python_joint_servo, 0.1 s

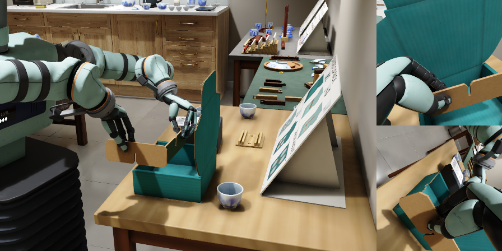R joints 115 57 -88 117 117 -43 -18, 447 13 147, 30 7 -95, -24 97 0, 0, tips 13 34 104, 17 44 105, 4 44 105. L joints 39 72 -19 139 71 -86 120, 482 195 113, 20 -50 -84, -95 -30 -4, 0, tips 13 -34 103, 18 -43 106, 5 -45 105. Torso joints 169. Base. Camera 973 -633 521, -46 81 -37, 87 49 -1
right.servo_j([2.004, 0.994, -1.543, 2.033, 2.048, -0.756, -0.317])
right.gripper.move(0.000)
right.move_thumb(0.013, 0.034, 0.104)
right.move_index(0.017, 0.044, 0.105)
right.move_middle(0.004, 0.044, 0.105)
left.servo_j([0.675, 1.251, -0.334, 2.424, 1.242, -1.493, 2.093])
left.gripper.move(0.000)
left.move_thumb(0.013, -0.034, 0.103)
left.move_index(0.018, -0.043, 0.106)
left.move_middle(0.005, -0.045, 0.105)
torso.move(0.169)
base.move(0.000, 0.000, 0.000)

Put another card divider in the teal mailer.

right.servo_j([2.006, 0.915, -1.545, 1.979, 2.015, -0.736, -0.286])
right.move_thumb(0.018, 0.063, 0.088)
right.move_index(0.016, 0.023, 0.094)
right.move_middle(0.004, 0.033, 0.099)
left.servo_j([0.600, 1.170, -0.391, 2.453, 1.018, -1.537, 2.186])
left.move_thumb(0.017, -0.061, 0.089)
left.move_index(0.015, -0.021, 0.094)
left.move_middle(0.004, -0.036, 0.100)
